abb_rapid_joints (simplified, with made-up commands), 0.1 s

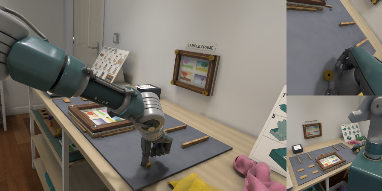R joints 78 114 -105 87 132 -37 -57, 284 -625 828, 1 0 -100, 100 8 1, 18, tips 17 24 107, 17 70 108, 6 43 74, -10 41 66, -22 39 59. Torso joints 642. Base. Camera -231 -837 1188, 86 43 -27, 47 -88 10
MoveAbsJ [78.2,114.4,-105.4,86.9,131.6,-37.1,-57.4], v10, fine, tool0;
g_MoveTo 17.9;
Set_thumb [16.9,23.6,106.8];
Set_index [16.9,69.7,107.9];
Set_middle [6.5,43.3,73.9];
Set_ring [-9.8,40.7,65.8];
Set_little [-21.5,39.0,59.4];
Set_torso [642.0];
Set_base [0.0,0.0,0.0];

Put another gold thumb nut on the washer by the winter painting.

MoveAbsJ [78.2,114.6,-105.5,87.2,131.5,-36.8,-57.4], v20, fine, tool0;
g_MoveTo 18.2;
Set_thumb [17.0,24.4,107.2];
Set_index [17.3,68.9,107.8];
Set_middle [6.5,43.5,73.7];
Set_ring [-9.9,40.7,65.6];
Set_little [-20.8,39.2,58.8];
Set_base [0.1,0.0,0.0];
